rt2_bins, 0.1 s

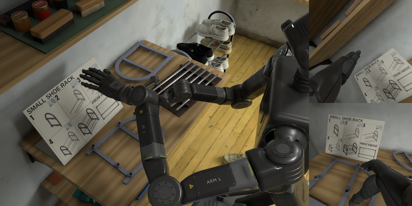R 519 -71 119, 19 47 -86, 94 -34 2, 96, tips 15 -12 123, 21 106 124, 4 106 125, -13 107 122, -28 104 102. L 628 60 369, 54 -16 -83, -79 24 -56, 30, tips 55 -104 75, 27 -144 96, 5 -154 102, -18 -145 98, -39 -120 89. Base. Camera 195 765 1170, 22 -65 -73, -95 -32 0

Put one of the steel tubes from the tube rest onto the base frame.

0 127 128 127 128 128 128 0 128 128 128 128 128 128 128 128 128 128 128 128 128 128 128 128 128 128 128 128 128 175 128 128 128 128 128 128 128 128 128 128 128 128 128 128 128 128 128 128
